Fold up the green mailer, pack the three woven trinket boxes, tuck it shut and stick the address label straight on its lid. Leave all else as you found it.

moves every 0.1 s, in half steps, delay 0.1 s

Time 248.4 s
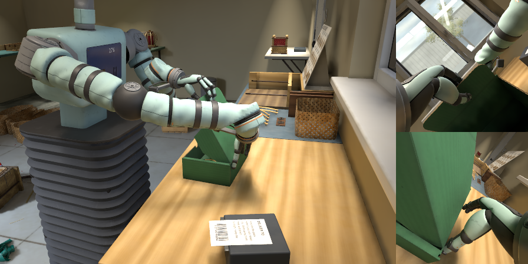C520 R529601468483598512541496591081t512489603i518589604m504590605e458547438 L506560483556577468433564537011t512473605i518449606m503449606e468590562

Lt500495500i500507500m500506500
Lt500495500i500504500m500506500
Lt500495500i500501499m500505499
Lm500502499
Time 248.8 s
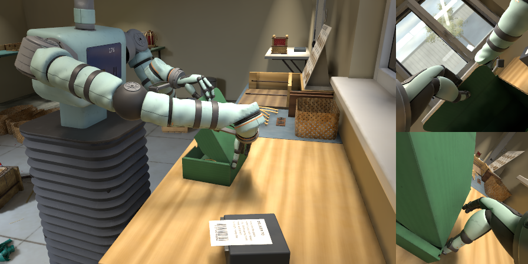C520 R529601468483598512541496591081t512489603i518589604m504590605e458547438 L506560483556577468433564537001t513468605i518454606m503455606e468590562

Lt501489496i499511496m500505497
L499498503499500498500t503479490i498518493m501508495
L497500503491500486500t504472484i498523489m501511493
L493502504486498475500i497521490m501511494
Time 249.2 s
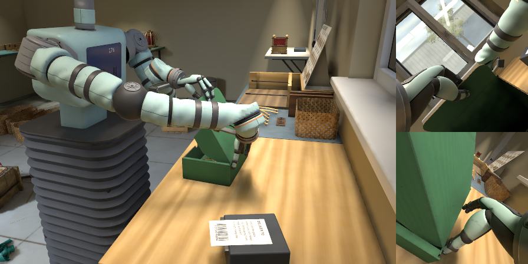C520 R529601468483598512541496591081t512489603i518589604m504590605e458547438 L506560484558575468434566537000t513466605i519456606m503457605e468590562

L491504505482500470500i496521490
L493506504482500468500
L493506504482500468500i497521489e518494543
L492506502483500467500e518492536
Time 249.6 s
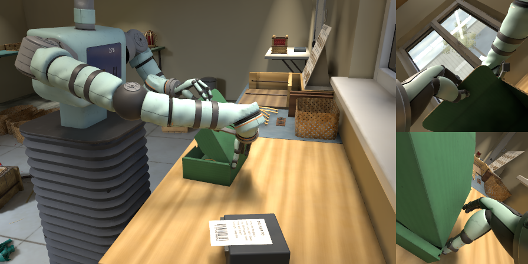C520 R529601468483598512541496591081t512489603i518589604m504590605e458547438 L505561484573555460451583526000t513467604i518457606m502458605e470591572

L494506502483502467500
L494508502482502468500
L495508504482500468500
Rt501500500i501500500 L495510504482500468500
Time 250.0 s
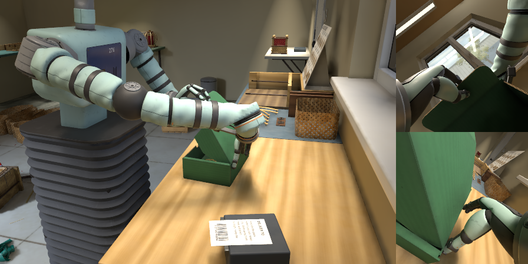C520 R529601468483598512541496591081t512489603i517589604m504590605e458547438 L504562484583531454473595515000t512467604i518457605m502458605e473590579

L496510501482500468500
L496512501481500466500e508494498
L498514501481500466500e508494493
Ri502500500 L498518501482500470500e502498487
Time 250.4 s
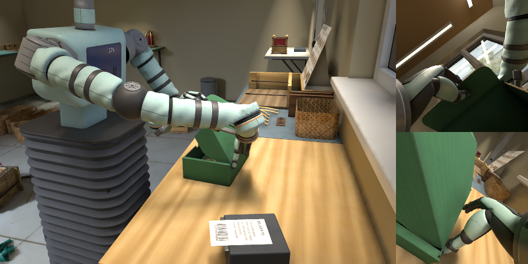C520 R529601468483598512541496591081t512489603i517589604m504590605e458547438 L503565485587504451496600502000t512467604i518457605m502458605e473590581

L502524499487500479500
L508530498494500487500
Rt502501500 L511534496
L513532494t504473486m503513493
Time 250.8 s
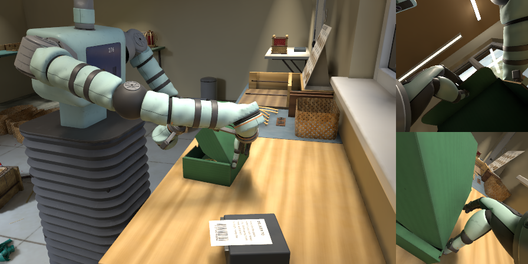C520 R529601468483598512542496591081t512489603i517589604m504590605e458547438 L503570485586488451511599494000t512466604i518457606m501456606e472590579

Ri503501500 L511520496
Rt503501500 L508510498499500503500
Rt503502500
Rt504502500i504500500
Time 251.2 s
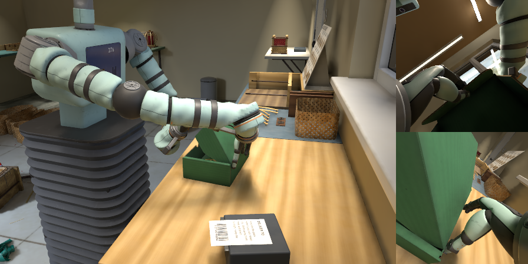C520 R528601468483598512542496591081t512490603i517589604m504590605e458547439 L504573485586486451512599493000t512466604i518456606m504454606e471591578

Rt504502500
Rt504503501
Ri504500500
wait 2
R493498504t504502500 L501504497 B502500500
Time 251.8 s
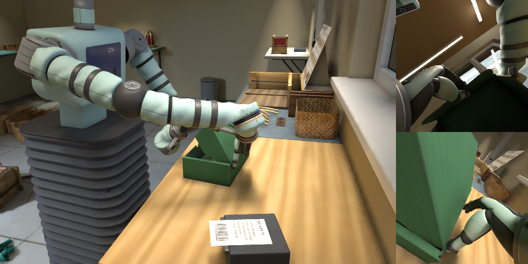C520 R529601468483598512542496591081t512492603i517589604m504590605e458547439 L504573485586485451513599493000t512466604i518456606m504454606e471591578

R485498507i504499500 L496504499 B505500500
R482498508 L492506502 B508500500
R480498509t505501501 L490506503 B510500500
R480498509i504497501e490498474 L490504503 B509500500
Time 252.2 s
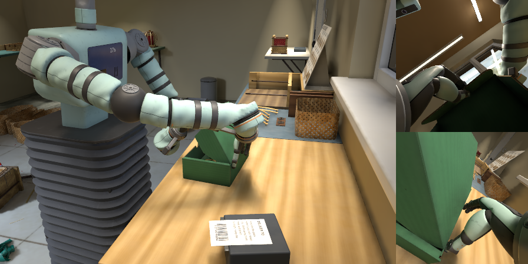C520 R528601468483598512542496591081t512493603i518589604m504590605e458548435 L504573484586486451512599493000t512466604i518456606m504454606e472591578

R485498507i504496501e493496483 L496504501m500513493 B506500500
Rt505502500i503495501 L500504500
R492496502i503494502
Rt504502500i502493502
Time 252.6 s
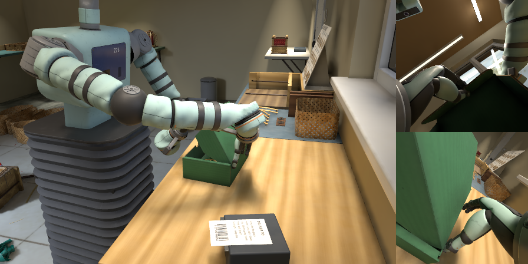C520 R529601468483598512542496591081t514492603i518587604m504590605e458547430 L504573484586486451512599493000t513466604i518456606m505454606e474592578

Ri502491503
Ri502490503
Ri502489503
Ri502490502
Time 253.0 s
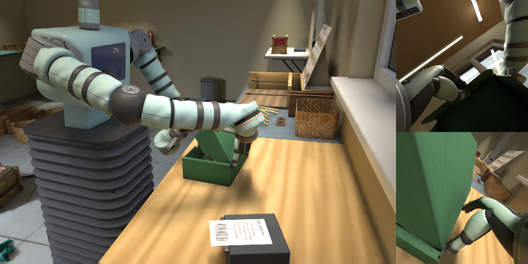C520 R529601468483598512542496591081t513492603i518585605m504590605e458547430 L504573484586486451512599493000t513466604i518456606m506454606e474592578

hold
hold
R495496504482496504500 L505516496507500508500t503477489i497517492m499511495
R496492508466494506500 L505524496511500513500t501491497i499507498m499504499
R499488509463496508500 L507522496t500501500i499501500m500501500
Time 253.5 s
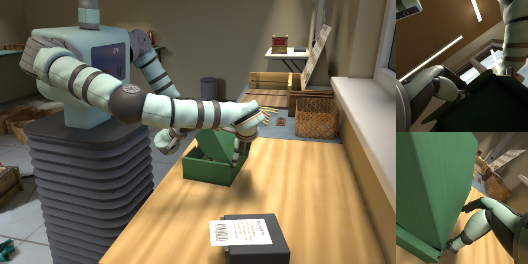C520 R529601469482598507541501591080t513493603i517581606m504590605e459546430 L503573484586487451511599494000t513466604i519455606m506453606e474592578

R499488509462496506500 L509516495505500509500t499502500i499502499m500502499
R500490506460494506500 L507510496505500509500t500502500i499503499m500504498
R500490506460494506500t498497501i504497501 L503510497506500511500t500501499i500500499m500504497
R499488509462496506500t496497500i503498500 L500512500508500512500t500502499i499497499m500502497
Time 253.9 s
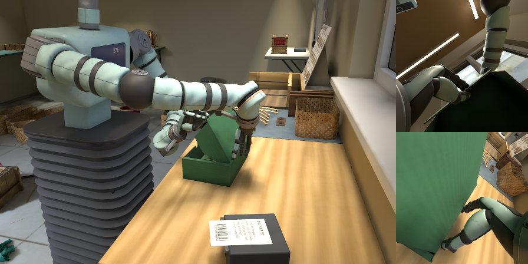C520 R529599469478595479538528588078t517493603i518579607m504590605e464538436 L504577484586493450507600497010t512470605i519450607m507446608e473592579

R497488509462500506500t496497500i502498500 L498514501509498514500t500508500i500491497m499497497
R496490508463508508500i502499500 L500510500506498511500t500513500i499487495m498493497
R497490509468516510500i502500500 Lt501512500i499488495m497495497
R495492510476522510500i501501500 Lt500505500i499493498m497499497
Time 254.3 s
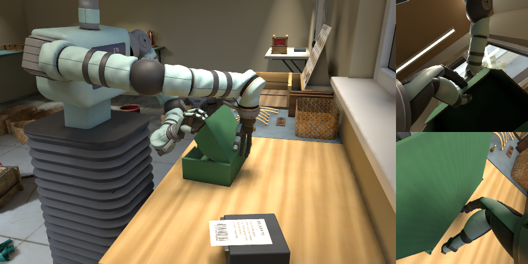C520 R529596470473585454538553576081t513489603i518578607m504590605e468533445 L503579484586501450500600501025t512478604i519442605m506438606e471593580

R493494513482528510500 Lt501500500i499501501m497503498
R493494513486534509500 Lt500498500i500504502m497505498
R495496510488536508500 Li500504502m498507499
R495496510490536507500i501501500 Li500504501m499508499
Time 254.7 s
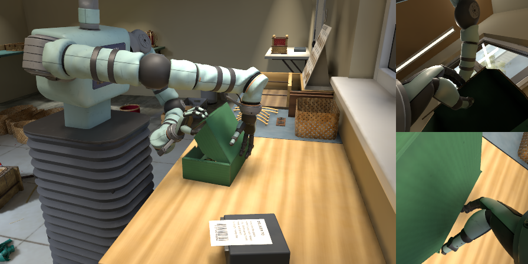C520 R528595472456575450548566558081t513489603i518578607m504590605e471532455 L503579484586501450499600501036t513483604i518436604m503433604e471593581

R493496511490532507500 Li500504501m500508500
R494496506494520506500i500502499 Lm500508500
Ri501502499 Li500503500m500508500
R494498502500500500500 Lm500508499
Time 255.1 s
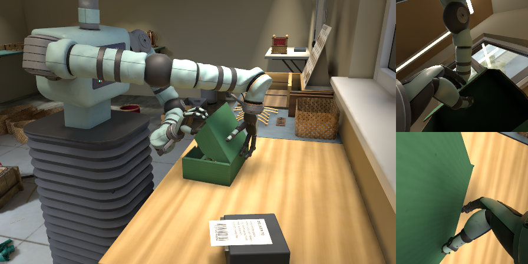C520 R528595474442569457555572541081t513489603i517579606m504590605e472533467 L503579484586501450499600501032t513482604i518439606m502436605e471593581

R494498502i501502500
Ri501501500 Lm501508499
Ri501500500 Lt500501500i500499500m501507499
R496498501501504497500 L499504503506498511500t500507500i500493500m501500499
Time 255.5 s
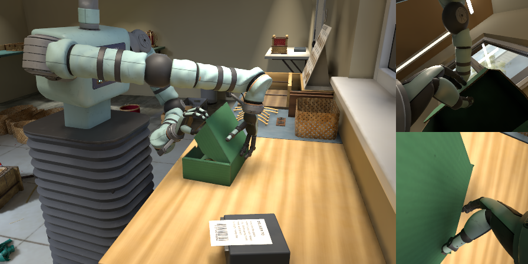C520 R527595474442569457555572541081t513489603i517580606m504590605e472533466 L503579484586501450499600501031t513482604i518441606m502438605e471593581

R494498500503508497500 L493510504511498522500t500512500i500486500m501494500
R492498501505512494500i501499501 L487514506515500529500t500516500i500483500m501490500
R492498501505514494500 L485516507518500530500m501488499
R492500501506512492500e499488463 L483518507518498530500m501491499
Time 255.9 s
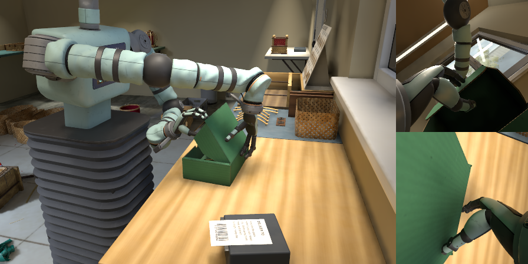C520 R527595474442571461560570539081t512489603i517580606m504590605e471532460 L501582486585516450487599508052t513493605i518428606m503428606e469594583

R492500501506514492500i501498500 L482520508518498532500t500503500m501495499
R489500499505514490500t503501501i502500500 L482520508519500534500m501499500e480508509
R489502499507512489500 L482520508519500534500m501502501e481508506
R490502501507512489500t505501501 L481522506518500532500m501504501e478508503
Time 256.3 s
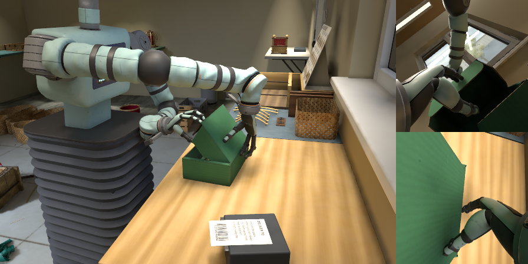C520 R526595475443576469568565534081t510489603i517579606m504590605e471529451 L497587488579541454465591521069t513500604i518421606m503416604e464596587

R490502501507512487500 L483522505518500530500m501506501e477508499
R492504501507510487500t505500500 L487522504517500528500m500507501e478508496
R492504501507508487500t505500500 L487524506515500529500e479508494
R492504501506506486500t505500500i501500500 L489524506515498527500m500503502
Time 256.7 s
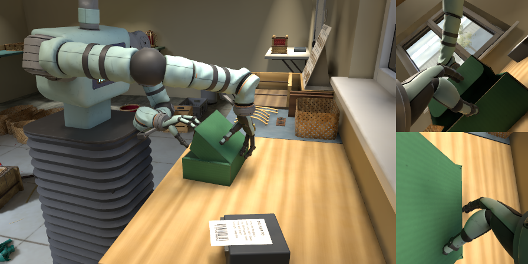C520 R525596475447582477576557531081t511490603i518580606m504590605e468527443 L492592489568562461447578532067t513500605i518421606m504420604e459598587

R490504503506506486500i501500500 L489524506514498523500
R490502503507506487500t505501501 L491522505512500519500m500500501
R492502502505504488500i501500500 L493520504509500516500m499499500
R492504502506504486500 L493518504506500513500i500499499m499498500
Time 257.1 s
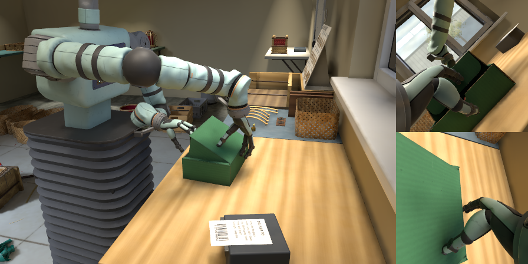C520 R524597475455588483583548530081t512489603i518581606m504590605e466526436 L489598491557576468435566538064t513500605i518422606m504424606e454600586

R492504501507504483500 L495518504504500507500m499497500
R492506501506502486500 L497512503m499496500
R492506501505502488500 L497502503
R492506501503502489500 L499498503501498504500m499494499
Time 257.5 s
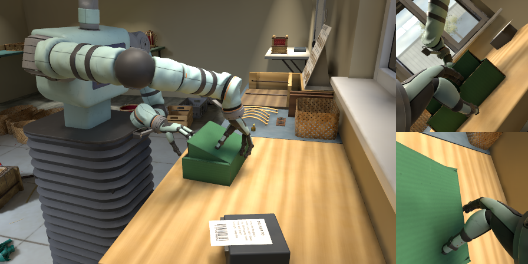C520 R524598475464593488588538530081t512489603i518581606m504590605e463526430 L488602492553579470432561540064t513500605i518421605m504425606e452600587

R492508501503500489500i500499500 L496496501i500500501m499493499
Ri499500500 Lm499492499
Lm499491499
Lm499491499
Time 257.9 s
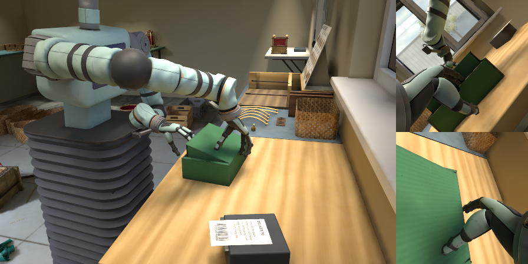C520 R523598475469595490590532530081t512489603i518581606m504590605e462526428 L487602492552580470431560540064t513500605i518422606m503425605e451600587

Ri500499500 Lm499490499
Rt506502500 Li500500499
Lm499489499
Rt505502501i500498501m500499500 L502494499
Rt502507502i500501500m500493500 L498476507504500505500m500489499e505498496
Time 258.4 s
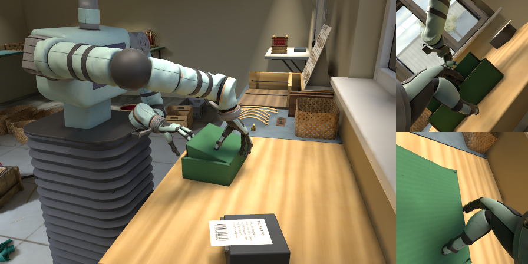C520 R523598475469595490590533530081t512489603i517581606m504590605e462526428 L487603492552580470431560540065t513500605i518422605m503424605e451600587

Rt501513502i500502500m500488500 L492452515507500510500m500489499
R495480497501502496500t501517502i501503499m500488500 L501440516511500515500m500490499
R494442495502502493500t501516501m500488500 L517438514513500521500
R486426481502506487500t500513500i501501500m500488500 L532460509514500523500m500498500
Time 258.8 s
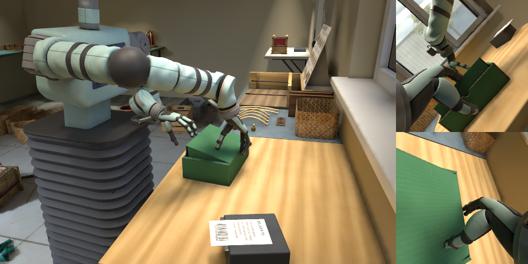C520 R523595475470595490590531529068t513500605i517584605m504578605e461525427 L487593495545586475426551543070t513500605i518422605m503414604e449601584

R469434462504514480500t500511500i500501500m500488500 L541492504514500525500m500506501e507498456
R456452447507520475500t500514500m500488500 L528518504510500518500m500508501
R450466440508522472500t500504500i500499500m500497500 L507532502504500507500
R447474439508522472500t501513498i500490501m500498499 L497536503m500504500
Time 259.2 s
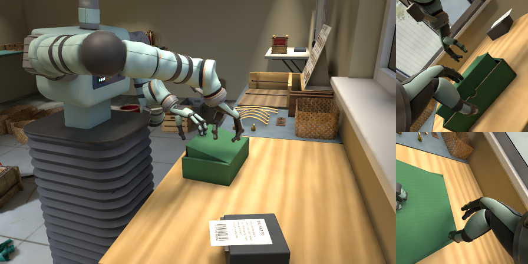C520 R516582466486599497597515519046t513515605i518585606m504563605e451516414 L493593496531593482419536547067t513500605i518421605m503419605e449601576

R448478441508522472500t500501500i500498500m500497500 L495534504i500500501
R448480441506522473500t500502500i500494499m500495500 L497528503
R450480442506522471500t499501500i500492499 L497522503
R450480442507522470500t500502500i500490499m500497500e411504463 L497514503m501503500
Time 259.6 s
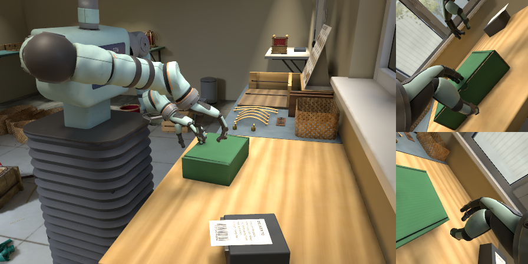C520 R505578452508600503600492503037t513519604i518578606m504560605e432515400 L492600497531593482419536547067t513500605i518421606m503420605e449601581

R450478442508522472500i500489500
R465484461505516482500i500488500
R485492486t500499500i500490500 Lm501504501
R499498498499502498500t501511498m500496499 Li500501500m500504501
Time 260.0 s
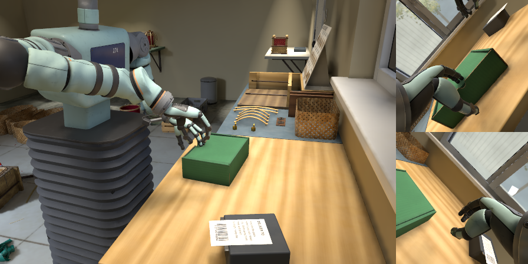C520 R497574442526596505596475488027t513521604i518564605m504558605e413516393 L492602497531593482419536547067t513500605i518421606m504420605e448601582

Rt500501500i500498500m499500500 Lm500505501
Rt500501500i500498500m500499500
Rt499495501i500498500m500502500 Li500501500
Ri500498500m500501500
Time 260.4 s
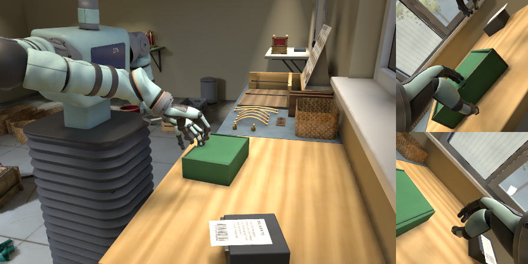C520 R498574442526596505596474488022t513524604i518559605m503557605e412516393 L492602497531593482419536547067t513500605i518421606m504420605e448601582

R499498504 Lm500505500
R502498506
hold
hold
hold
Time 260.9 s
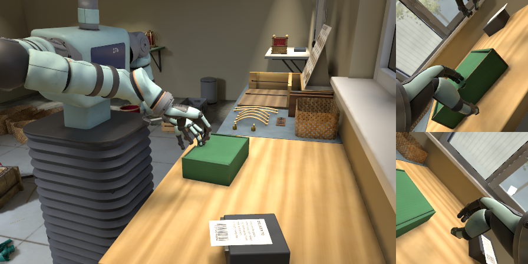C520 R498574442526596505596475488024t513521604i518558605m503557605e413516393 L492602497531593482419536547066t513500605i518422605m504421605e448601582

R471506494497494503500 L502458508501502502500i500499500m500506501e505498482
R444514488495486506500 L508420518503506503500e513496467
R433514488495484506500 L521428546507516508500m500499500e540490500
R433516488495484506500 L536452573510526512500i500501500m500496500e556484543
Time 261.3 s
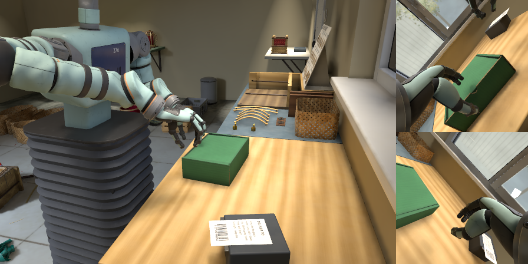C520 R490577440523597505597477495024t513521604i518558605m503557605e407515392 L494591500529594482421533551064t513500605i518421606m504426606e450601579

R436516489494484506500 L545468589511530513500i500501500m500496499e552480563
R436516489494484506500 L548478592511530513500e548474573
R435516487494484506500 L545482591511532513500
R438516488495486506500 L539482582511530513500
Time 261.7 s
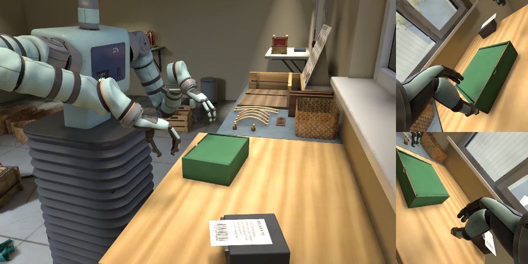C520 R475581437519598503598481508024t513521604i518558605m503557605e393511392 L504585519516598485432522570066t513500605i518422605m504422605e461596592

R460508494497492505500 L522486550507518508500
hold
L501498502
L500498500
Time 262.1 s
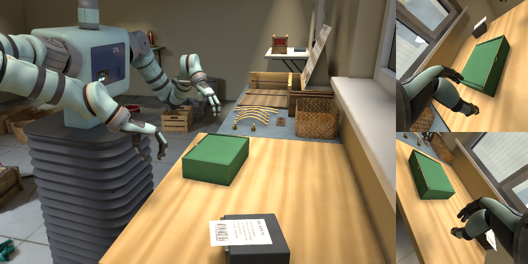C520 R469583435517599502598483513024t513521604i518558605m503557605e386509393 L508583528509599488439515578066t513500605i518422605m504422605e468590603

hold
hold
B503503500
R499498503 B513511500
